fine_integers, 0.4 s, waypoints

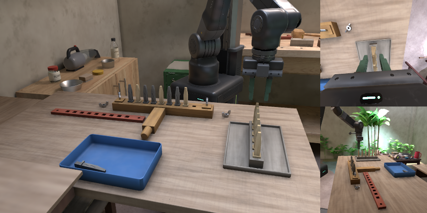R 364 396 129, 0 -1 -100, -41 91 0, 34. Base. Camera 1161 692 469, -68 -61 -41, -65 76 -4
36384,39641,12875,6637,-30700,81,3403,0,0,0

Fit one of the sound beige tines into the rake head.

36461,39632,5914,6666,-30713,7,3403,6,0,1
